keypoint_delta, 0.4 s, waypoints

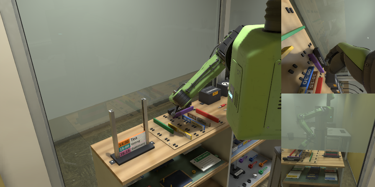R 178 611 1168, 47 73 50, -55 -20 81, 14, tips 15 32 124, 24 61 125, 7 62 125, -10 40 66. Base. Camera 698, -3 41 91, 100 7 0

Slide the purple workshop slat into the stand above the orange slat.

R520501525479508509482508500t500500500i500500500r500500500 B501500500
